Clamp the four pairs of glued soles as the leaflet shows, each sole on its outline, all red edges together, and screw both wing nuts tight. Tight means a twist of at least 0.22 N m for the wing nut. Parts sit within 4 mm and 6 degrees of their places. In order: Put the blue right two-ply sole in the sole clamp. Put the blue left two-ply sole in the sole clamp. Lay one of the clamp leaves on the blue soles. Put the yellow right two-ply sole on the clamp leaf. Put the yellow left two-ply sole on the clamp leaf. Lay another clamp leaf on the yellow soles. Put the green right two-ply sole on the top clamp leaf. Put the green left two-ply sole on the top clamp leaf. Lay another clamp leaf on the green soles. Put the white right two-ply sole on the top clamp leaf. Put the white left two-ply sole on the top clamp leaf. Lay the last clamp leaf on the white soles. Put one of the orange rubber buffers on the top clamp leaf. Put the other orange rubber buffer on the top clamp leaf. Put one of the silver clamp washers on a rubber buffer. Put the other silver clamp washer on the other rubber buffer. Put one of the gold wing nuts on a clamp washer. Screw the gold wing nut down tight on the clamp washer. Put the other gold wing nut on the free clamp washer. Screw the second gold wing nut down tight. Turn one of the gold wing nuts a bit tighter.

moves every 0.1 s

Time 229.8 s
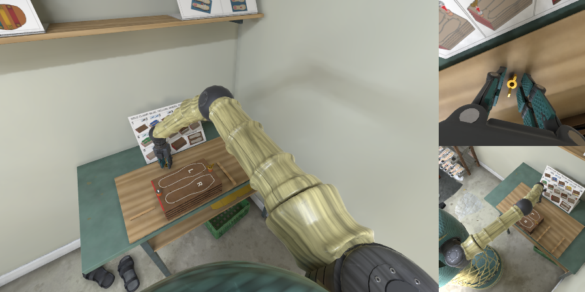C542 R419702435500600500599500487032e495571378

hold
hold
R500502499
hold
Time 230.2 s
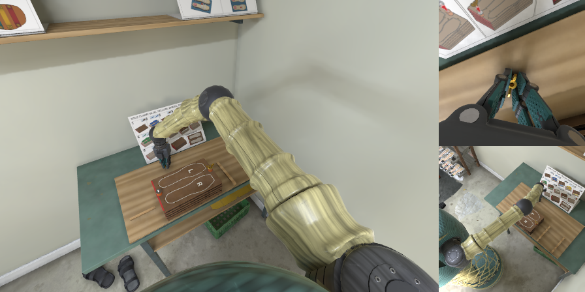C542 R419702435500600500599500487013e495571378

R500502499500500500496
hold
hold
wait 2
R500490499
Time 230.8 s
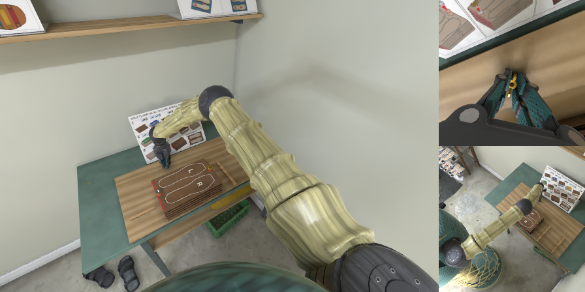C542 R419702435500600501599500487013e495571378

R500476499
R500459499500498500500
R501451496499494500500e512466502
R502455491499486500500e515466501
